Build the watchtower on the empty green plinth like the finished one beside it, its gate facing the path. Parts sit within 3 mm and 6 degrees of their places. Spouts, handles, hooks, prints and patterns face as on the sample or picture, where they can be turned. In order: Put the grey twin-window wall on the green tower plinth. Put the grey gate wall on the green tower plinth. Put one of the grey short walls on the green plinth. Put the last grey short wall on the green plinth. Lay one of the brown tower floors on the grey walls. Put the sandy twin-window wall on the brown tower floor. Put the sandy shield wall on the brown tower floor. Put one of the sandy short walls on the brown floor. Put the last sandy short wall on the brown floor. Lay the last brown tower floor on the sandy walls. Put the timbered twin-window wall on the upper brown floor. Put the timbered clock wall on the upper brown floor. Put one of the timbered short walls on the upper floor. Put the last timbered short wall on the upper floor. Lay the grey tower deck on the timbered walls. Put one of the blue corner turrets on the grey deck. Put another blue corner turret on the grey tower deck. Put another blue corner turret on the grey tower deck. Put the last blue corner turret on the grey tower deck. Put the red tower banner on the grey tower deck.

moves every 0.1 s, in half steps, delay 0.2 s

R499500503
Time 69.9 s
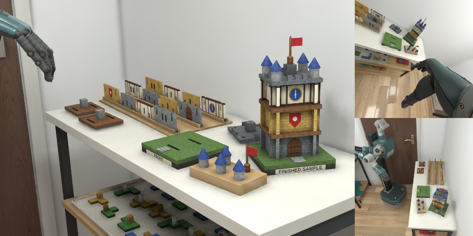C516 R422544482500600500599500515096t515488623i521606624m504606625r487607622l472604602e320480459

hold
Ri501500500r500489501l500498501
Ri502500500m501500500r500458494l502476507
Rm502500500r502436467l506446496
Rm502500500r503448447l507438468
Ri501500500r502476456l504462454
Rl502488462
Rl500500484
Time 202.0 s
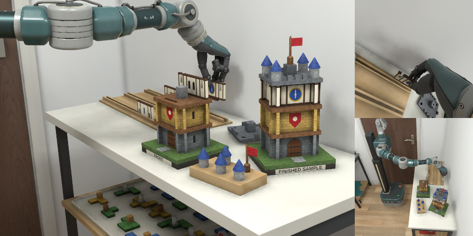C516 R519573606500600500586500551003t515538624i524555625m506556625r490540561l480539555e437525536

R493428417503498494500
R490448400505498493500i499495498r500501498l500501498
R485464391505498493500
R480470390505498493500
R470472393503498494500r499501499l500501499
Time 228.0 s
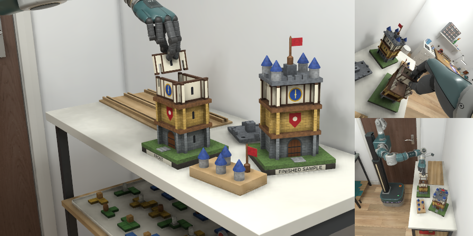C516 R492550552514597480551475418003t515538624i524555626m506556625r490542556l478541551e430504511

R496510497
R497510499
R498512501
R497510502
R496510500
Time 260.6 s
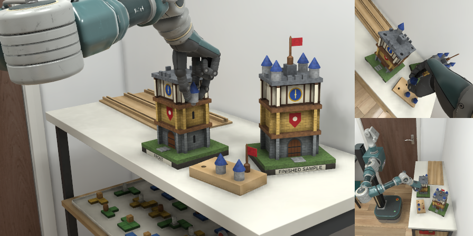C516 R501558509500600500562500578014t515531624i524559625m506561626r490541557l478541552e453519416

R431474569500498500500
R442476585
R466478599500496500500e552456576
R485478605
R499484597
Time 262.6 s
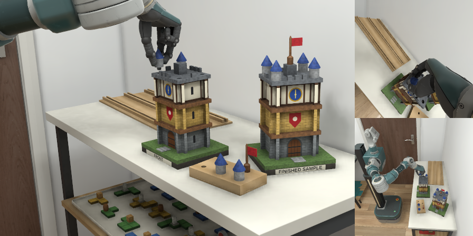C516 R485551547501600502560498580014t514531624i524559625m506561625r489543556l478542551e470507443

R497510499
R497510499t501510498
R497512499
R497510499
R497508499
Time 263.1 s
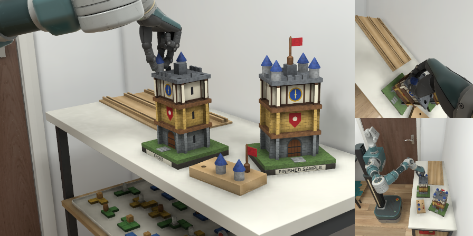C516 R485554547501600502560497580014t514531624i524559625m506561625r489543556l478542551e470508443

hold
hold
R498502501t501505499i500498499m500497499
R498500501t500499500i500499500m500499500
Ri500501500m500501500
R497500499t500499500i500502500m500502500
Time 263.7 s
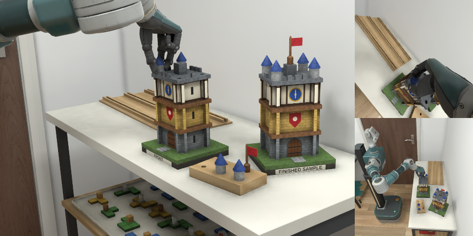C516 R485554547501600502560498580015t515530625i524559625m506561625r489543556l478542551e470508443

Rt500498500i500503500m500503500
Rt500497500i500503500m500503500
R497496502t500493500i500509500m500507500r500499502l500499501
R497494502t500495500r500498506l501498505
R498492501r500499505l500499504
R497494499l500499503
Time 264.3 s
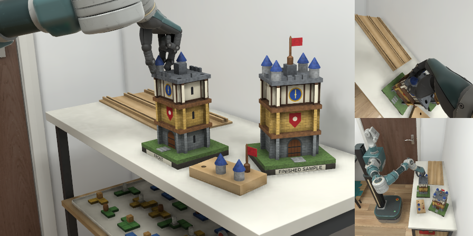C516 R485554547501600502560498580029t514524625i524568625m506568625r490541558l478540553e470508443

R496494500t501500500r500500502l500500502e497492499
R494492501r500500502
R496478500l501500502
R497464499r500500502
R499450498r500500502l500500502
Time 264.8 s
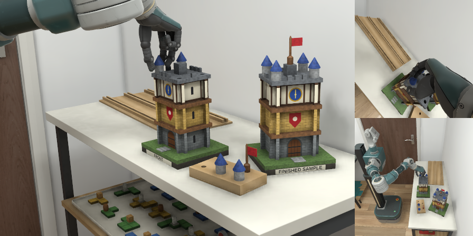C516 R485552547501600502560498580032t515523625i524570625m506570626r490541563l478540557e470506443

R502446492l500500502
R513458474r500499501
R527478453500502500500r500499501
R538502433500508500500
R546518419498514501500e470526439
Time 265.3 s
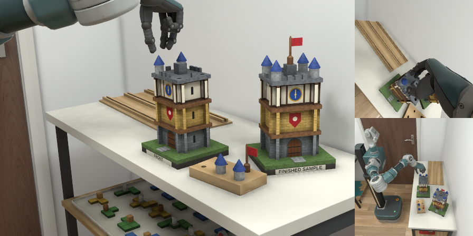C516 R488542542501600502560498580032t515523625i524570625m506570626r490540565l478539559e468505439

R549530415498518501500e467530436
R549532415500518500500e465532442
R549536415497518499500e464532444
R551534414497518499500
R549538415497520499500
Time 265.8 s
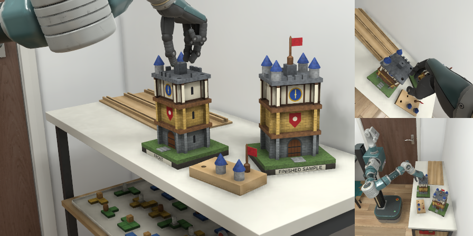C516 R501549520500600502571499570032t515523625i524570625m506570626r490540566l478539560e460513424

R546546419498520501500
R540562432498518501500
R532578446500518500500
R521592461499516498500
R514598472499514498500
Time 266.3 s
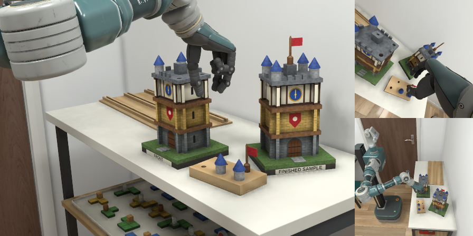C516 R513563501500600500582500557032t515523625i524570625m506570626r490540566l478540560e452520415

R507594484500508500500
R502586492500504500500
R498564497
R497542499
R498520501
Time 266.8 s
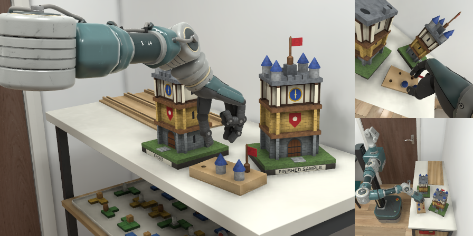C516 R515586496500600500586500552032t515523625i524570625m506570626r490540566l478540560e452523414

hold
hold
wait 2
R496510500t500503500i500497500m500497500
R496524500t500506500i500494500m500494500
R496532500
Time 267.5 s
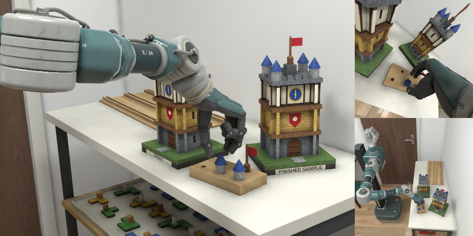C516 R516589496500600500586500552031t515524625i524570625m506569626r490540566l478540560e452523415

R497532502t500505500i500494500m500494500
R498526501t500505500i500494500m500494500
R497518502t500502500i500494500m500497500
R496510500t500503499i499499499m500498499
Rt500506498i499498499m500498498r500500499l501500499
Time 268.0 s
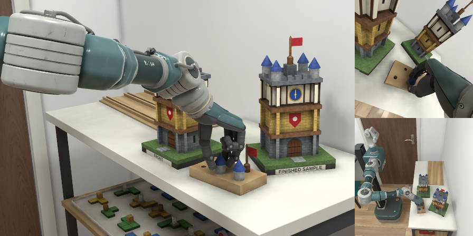C516 R515597496500600500586500552017t515530625i524561626m507562626r490540566l478540560e453524416

Rt501510497i499497499m500495498r500500497l501500497
R498500501t501510497i499496499
Ri499495499m499494498r500500497
Rt500509498r500500497l501500498
R497496499l501501498
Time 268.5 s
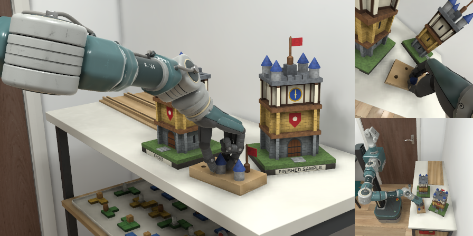C516 R515597496500600500586500552014t515532624i523560625m506561625r490540563l479540557e453524416

R497482499r500500497l501501498
R497464502r500501497l500500498
R496436509
R495416516i499495498r500501497l500500498
R494404531500502500500
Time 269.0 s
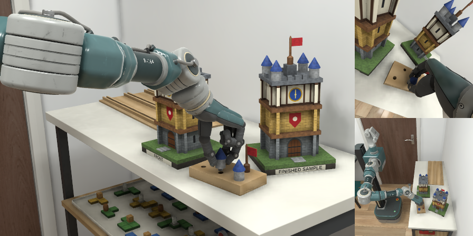C516 R515590497500600500586500552014t515532624i523560626m506561625r490541559l479540554e452524415

R491402549
R488408569498504501500r500501499l500501499
R487416579e543458552
R484424587500504500500e544450558
R485424588r500501499l500501499
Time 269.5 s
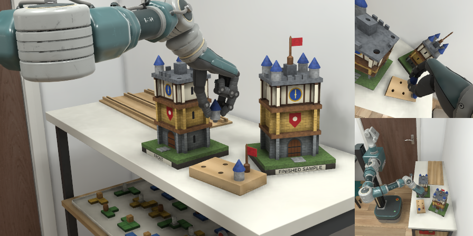C516 R513567510499600500587501550014t515532624i523560625m506561625r490542557l478541552e459518422

R483430589500502500500
R486430586500502500500
R487442576
R487458562500502500500
R489484543
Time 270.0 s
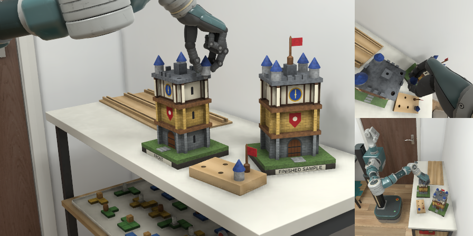C516 R510550532500600500588500548014t515532624i523560625m506561625r490543556l478542551e469507440

R493504524
hold
hold
hold
hold
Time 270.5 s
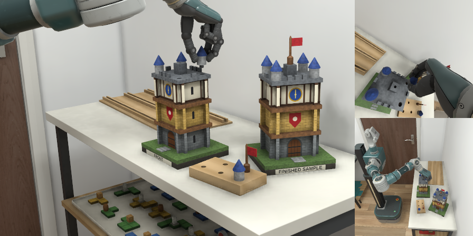C516 R509549538500600500588500547014t515532624i523560625m506561625r490543556l478542551e471506445

R497500502t499509497
R498504501501500497500
R497508499503500496500
R497512499503500496500e497502490
R497512499
R498510501
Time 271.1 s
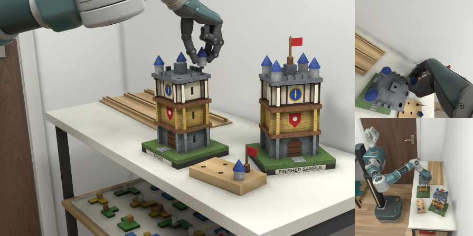C516 R509550538501600501588499547014t514532624i523560625m506561625r490543556l478542551e470506444

R496512500
R497512499
R497510499
R500510500
R498512501
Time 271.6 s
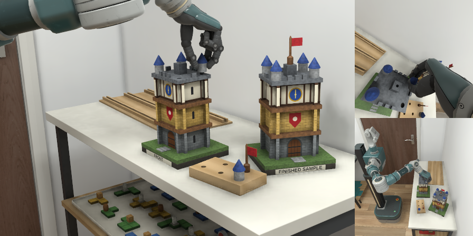C516 R509553538502600501588498547014t514532624i523560625m506561625r490543556l478542551e470507444

R498510501
R498508501
hold
hold
R497502499t501508498i500497499
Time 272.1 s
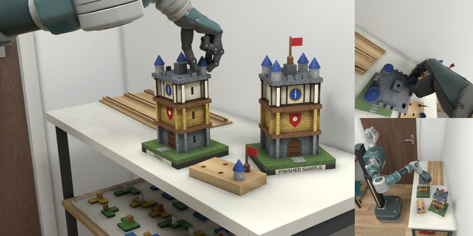C516 R510554538502600501588497547014t514531624i523559625m506561625r490543556l478542551e471508444

R497500499t500503499i500499499m500498499
Rt500499500i500501500m500501500
hold
Rt500499500i500502500m500502500
R497498499t500498500i500503500m500503500
R498494501t500495500i500506500m500505500r500500501
R497492502t500490500i500511500m500510500r500497503l500499501
R497492502t501493500r500498506l501498505
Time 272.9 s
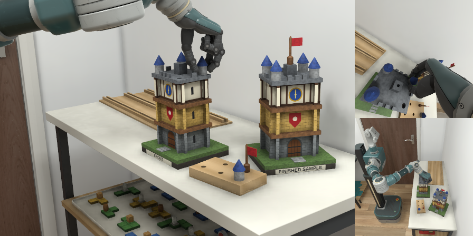C516 R510555538502600501588498547019t514529624i524563625m506564625r490543556l478542551e471508444

R496494500r500499504l501497505
R496494500r500500503l501498506
R496492500m501501500r500501504
R497478502
R497462502l500500502
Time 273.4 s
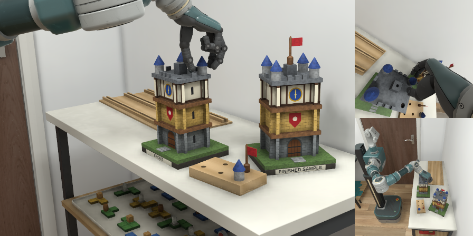C516 R510553538502600501588498547037t515521624i524573625m506573625r490540561l479539557e471507444

R497454499r500500502
R499458494500502500500
R503480477500506500500r500499501
R507506464500510500500e489506472
R510526453500520500500e489510472
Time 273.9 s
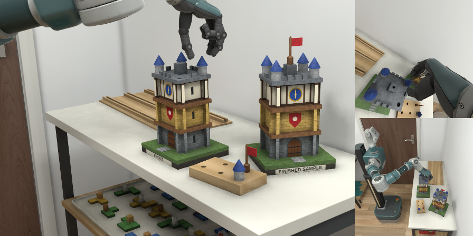C516 R510544537502600501588498547037t515521624i524573625m507573625r490541566l479539559e470505443

R511534455500530500500e492512477
R509534458500538500500e496510489
R507534464500540500500
R507530464500538500500
R507532464498538501500
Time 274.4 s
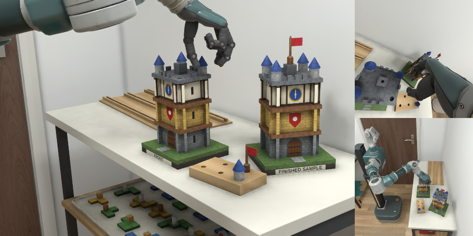C516 R513551526502600501597498524037t515521624i524573625m507573625r490540566l479539559e468507438

R508530461498538501500
R507530464498538501500
R507532464500538500500
R509530463500538500500
R508530461498538501500
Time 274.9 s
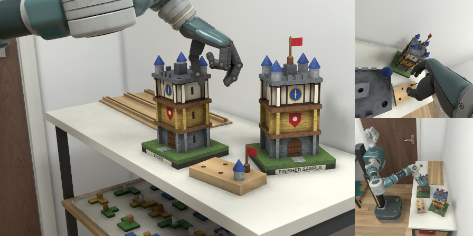C516 R516560516501600500600499491037t515521624i524573625m507573625r490540566l479539559e468510438

R509530463498538501500e504504507
R507530464500538500500e503504505
R507530464500538500500
R506530462500538500500
R507532464500538500500
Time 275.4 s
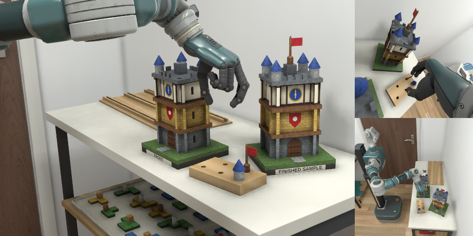C516 R518568507501600500591499458037t515521624i524573625m507573625r490540566l479539559e469512439

R507530464500538500500
R507530464498538501500
R509530463498538501500
R509532463500538500500
R509538458500536500500e503508505
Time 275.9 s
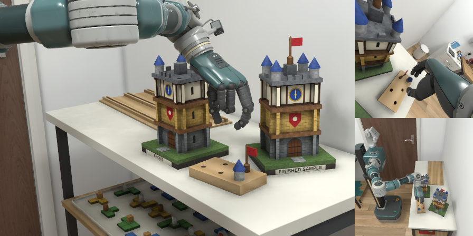C516 R521576497500600500571500430037t515521624i524573625m507573625r490540566l479539559e470515440

R509544458500530500500
R506542469500518500500
R502536483500508500500
R499520494
hold
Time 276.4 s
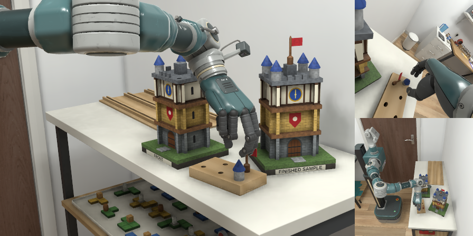C516 R524587488500600500552500414037t515521624i524573625m507573625r490540566l479539559e470518440

hold
R498510501t500502500i500499500m500498500
R500524500t500504500i500497500m500496500
R500532500m500496500
R500530500t500503500i500497500m500496500
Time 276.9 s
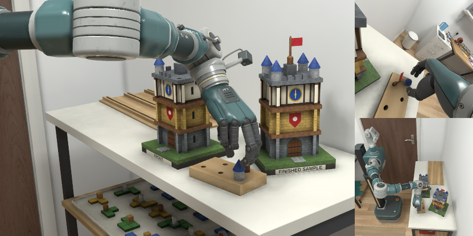C516 R524591487500600500551500414034t515522624i524572625m507572625r490540566l479539559e471520440

R498524501t500503500i500497500m500496500
R497516499m500496500
R497508499t500503500i500497500m500496500
Rt500503500i500497500m500496500
Rm500496500
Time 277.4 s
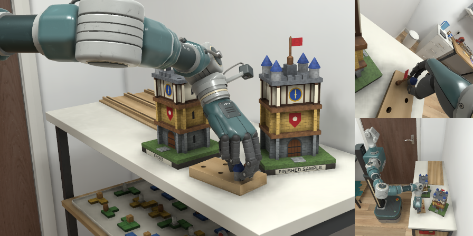C516 R524597487500600500552500414025t515527624i524567625m507565625r490540566l479539559e471522441

R497498502t500503500i500497500m500496500
Rt500503500i500497500m500495500
Rt500501500m499500500
Rt500498501i500497501
Rt500498500i500497500
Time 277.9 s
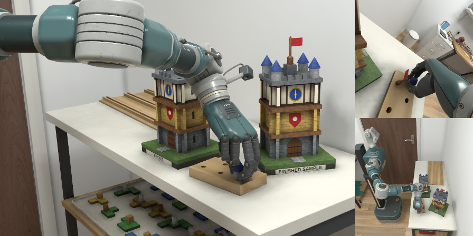C516 R524597487500600500551500414018t515529624i524563625m507562626r490540566l479539559e471522441

Ri500496500
Ri500495500m501500500
hold
Rt500503500i500500499m500499500
Rt500507499i499499499m500497499r500500499l500500499
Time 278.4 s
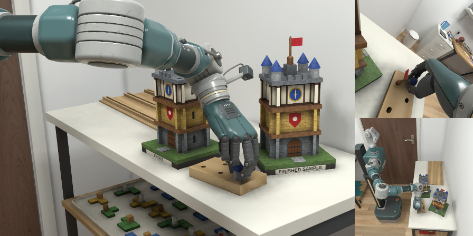C516 R524597487500600500552500414018t515527624i524559626m506562625r490540566l479539559e471522442

Rt501510498i499497498m500496498r500500497l501500497
Rt500507498i499497499
R498496501i499495499m500496499r500500497l501501497
R498484501r500500497l501500497
R497466502
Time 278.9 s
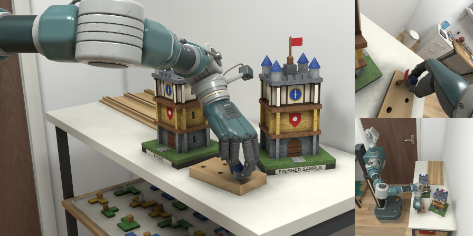C516 R524597487500600500552500414015t515531624i523559625m507562625r490540563l479539556e471522442

R490444508i500496499r500500497l500500498
R486426517e497474499
R477418533500502500500e502470508
R467416548t501506499i499497499r499501498l500501499e508470523
R458422560500502500500e511470533
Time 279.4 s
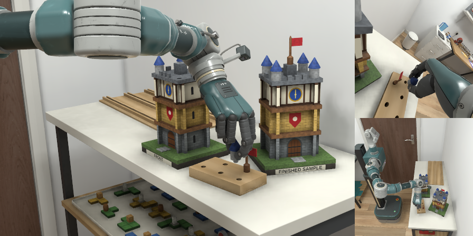C516 R522583491500600500551500414014t515530624i524558625m507561625r491540559l479539554e471517441

R453428568499502498500t501508498i499496498m499496498l500501499e513472539
R450432571500502500500t501509498m499495498r500501498l500501499e511454549
R451434573500504500500t501510498l500501499e507434558
R451434573i499495499r500501499l500501499e500418566
R451434573498502501500r500501499e492414568
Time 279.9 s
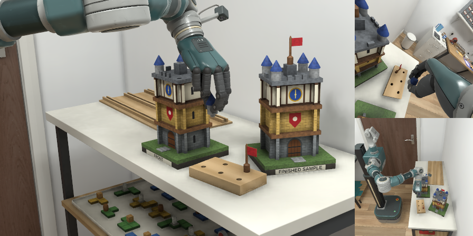C516 R511564508500600500549500413014t515531624i524558625m506561625r490542557l478541552e473505452

R450434571499502503500e488420569
R453438568e483432564
R459450557500502500500e479438557
R466466546t500506498i500497498m500496498r500501500e483456548
R476488532e492480532
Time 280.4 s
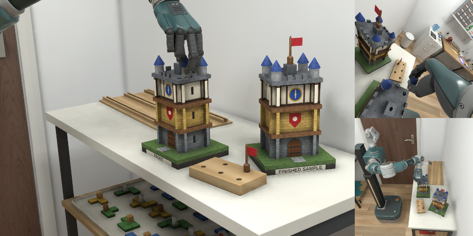C516 R499549525500600500548500412014t515531624i524558625m506561625r490542556l478542551e470486469

R487508518
R495512507
R497504502
hold
hold
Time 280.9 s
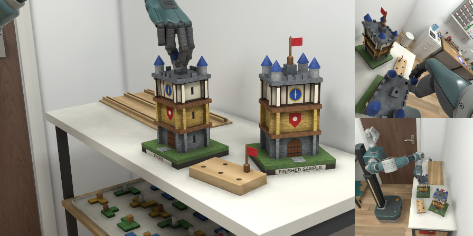C516 R497549530500600500547500412014t515531624i524558624m506561625r490543556l478542551e469483474

R497500502i499497500
R501504502499500503500
R504508503499500507500t500507498
R503510501
R498510501
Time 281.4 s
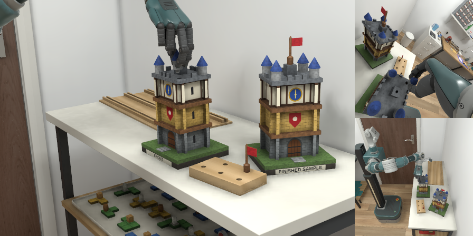C516 R497549530498600500547501412014t515531624i524558625m506561625r490543556l478542551e469484474

R496510500
R497510502
R498512501
R500512500
R499510498
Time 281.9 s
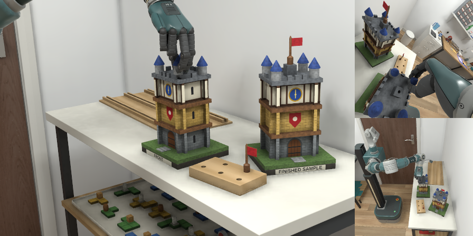C516 R497553530497600500547501412014t515531624i524558625m506561625r490543556l478542551e470486475

R497512499t499508498i499496498m500495498
R497512499t499509498i499495498
R498508501
Rt500509498i499496499
hold
